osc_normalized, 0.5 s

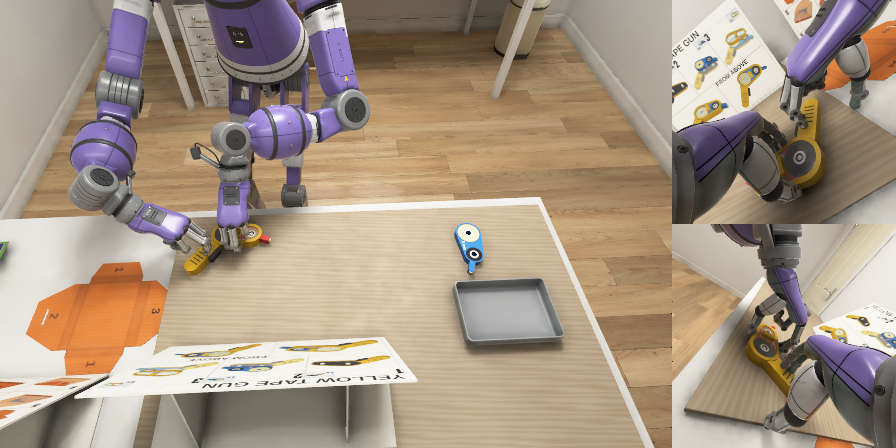R 563 4 838, 3 16 -99, 6 98 16, 70, tips 15 4 124, 24 89 125, 6 90 125, -10 40 66. L 510 95 832, 0 0 -100, -98 -19 0, 53, tips 15 -11 125, 24 -80 125, 5 -77 125, -10 -41 59. Base. Camera 990 411 1591, -58 -10 -81, -16 99 0

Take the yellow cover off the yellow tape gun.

[0.000, 0.000, 0.000, 0.000, 0.000, 0.000, -0.49, 0.000, 0.000, 0.000, 0.000, 0.000, 0.000, 0.000, 0.000, 0.000, 0.000, 0.000, 0.000, 0.000, 0.001, 0.082, 0.000, 0.000, 0.000, 0.21, 0.000, 0.000, 0.000, 0.000, 0.000, 0.000, 0.000, 0.000, 0.000, -0.003, -0.009, -0.015, 0.000, 0.000, 0.000]
